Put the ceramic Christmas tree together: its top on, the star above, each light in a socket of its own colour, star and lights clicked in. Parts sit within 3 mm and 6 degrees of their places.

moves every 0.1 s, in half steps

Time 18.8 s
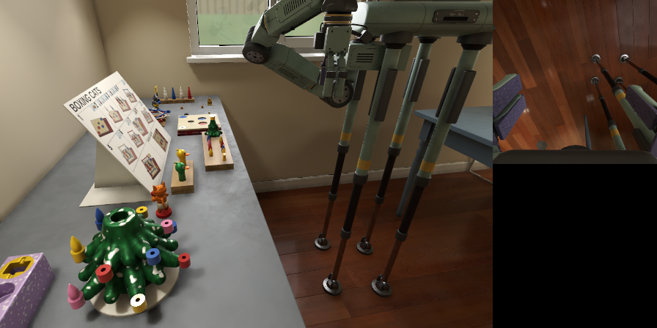C528 R553539423500600500508500600120e510518492

hold
R500494500
R500480500e500482500
R500464500e500464500
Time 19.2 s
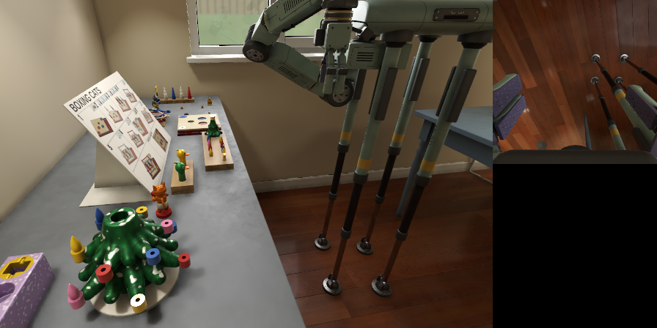C528 R553536423500600500508500600120e510516492

R500454500e500454500
R500454500e500454500
R500466500e497462501
R500480500e497476501
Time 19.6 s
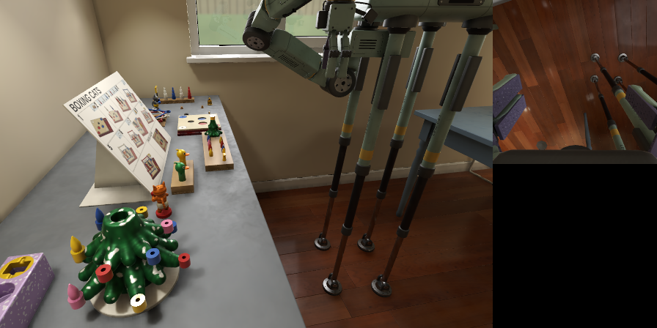C528 R553528423500600500508500600120e510507492

hold
hold
hold
hold
hold
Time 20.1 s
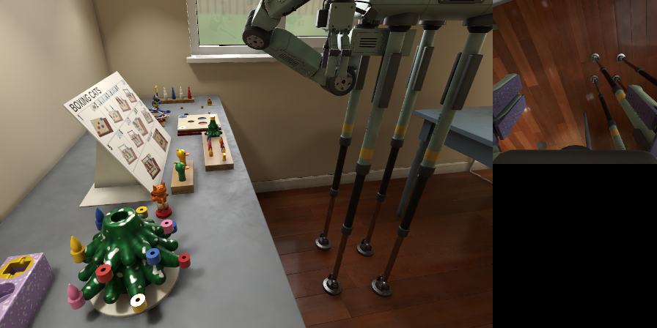C528 R553527423500600500508500600120e510506492

B500502500
B501505500
B502510500
B502515500
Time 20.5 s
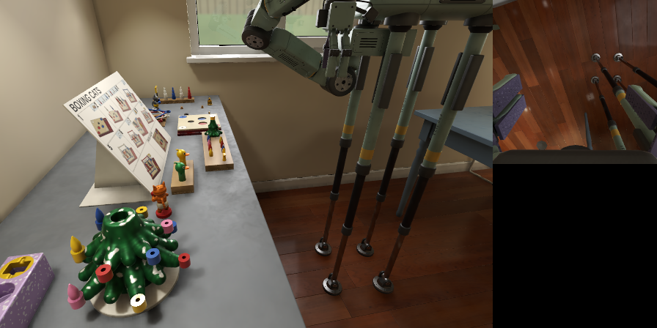C528 R552527421500600500508500600120e510506490

B503521500
B504525499
B504528499
B505532499
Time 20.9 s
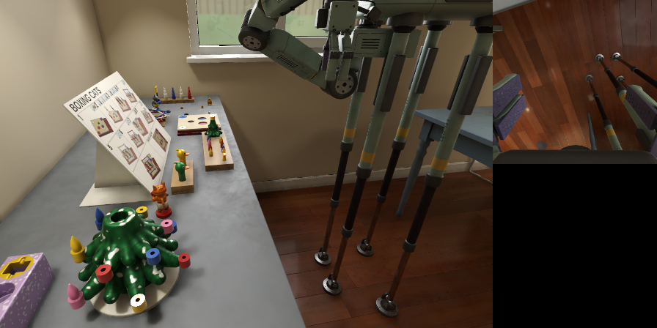C528 R550527412500600500508500600120e507506481

B505535500
B506539500
B506540500
B506543499
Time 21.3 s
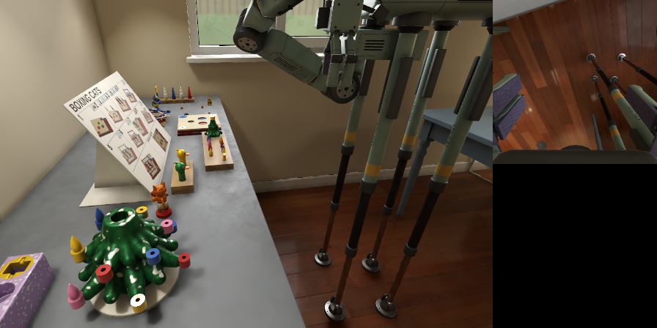C528 R546527395500600500508500600120e504506466

B506545499
B507544499
B507544500
B507545499
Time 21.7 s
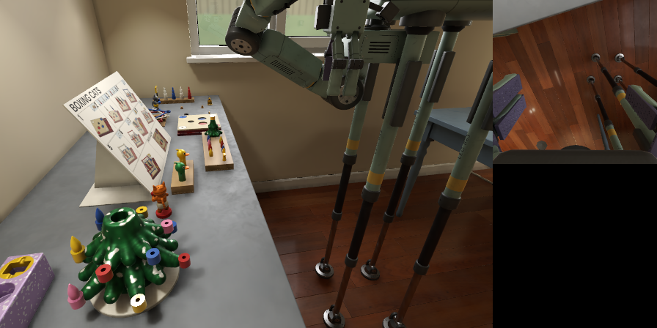C528 R542527379500600500508500600120e500506448

B506545499
B506544499
B506542500
B506539500
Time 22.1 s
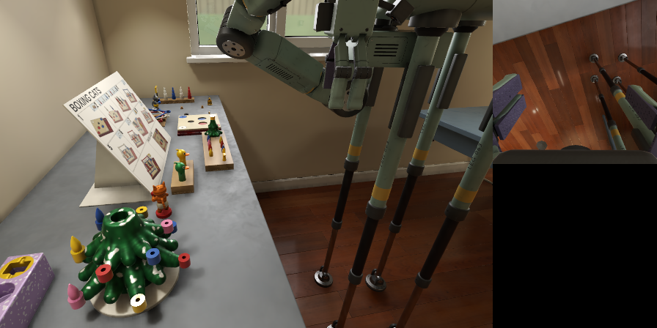C528 R538527360500600500508500600120e495506430

B506536500
B505533499
B505531499
B504527499
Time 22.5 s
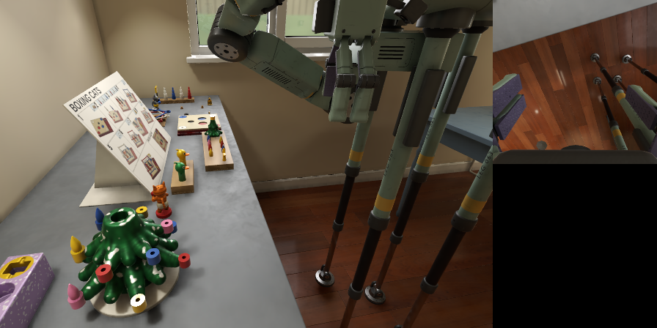C528 R534527345500600500508500600120e492506416

B503523500
B502518500
B502513500
B502508500
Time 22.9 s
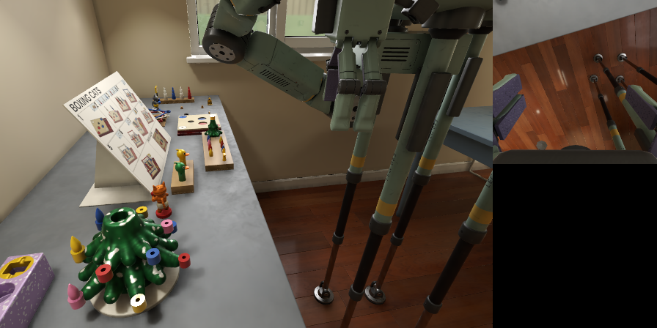C528 R532527339500600500508500600120e490506408

hold
hold
hold
hold
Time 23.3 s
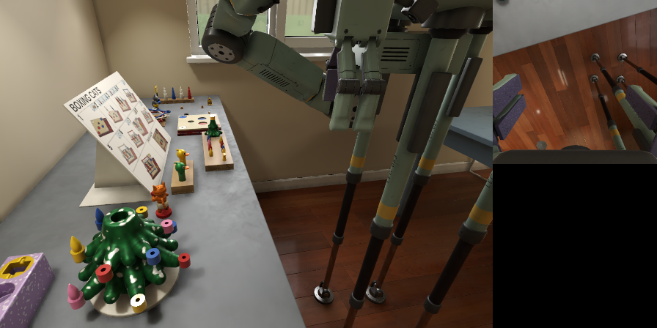C528 R532527338500600500508500600120e490506407

hold
R491502520500500500460
R481502542500500500460
R468504571500502500460
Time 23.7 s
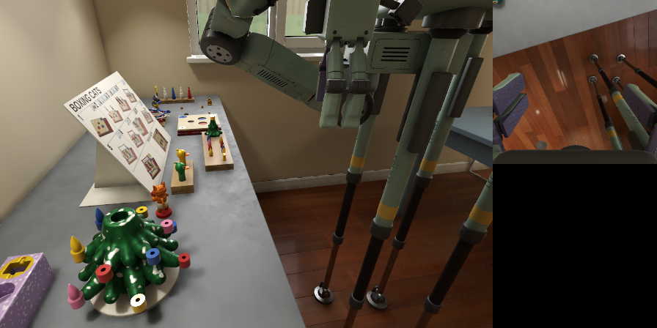C528 R530528342500600500508500600115e488507411

R461506593500504500460e486504609
R452508613500506500460e497498644
R446508628500510500460e509500662
R443506633503512499460e526504665
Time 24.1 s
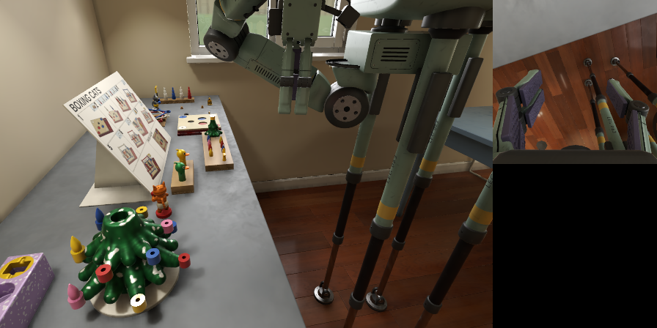C528 R519529368500600499514501599076e487508439

R442506632503514499460e548502667
R442504635503516499462e567504666
R443504633503516499500e580506655
R443506630502516501500e599502640
